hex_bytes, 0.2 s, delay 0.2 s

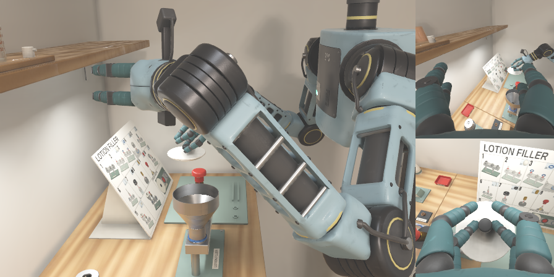R -81 338 1041, -76 63 -13, -17 -1 98, 20, tips 19 -18 131, 19 18 131, -19 19 132, -19 -17 132. L -100 88 563, -42 10 90, 91 9 41, 112, tips 19 66 131, 19 -66 131, -19 -66 131, -19 66 131. Base. Camera 619, -1 30 95, 100 3 0

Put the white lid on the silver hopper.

8AE5B27998AB80B781D13800800800800800800800800800800800800800800800800800800000800800800800800800800800800800800800800800800
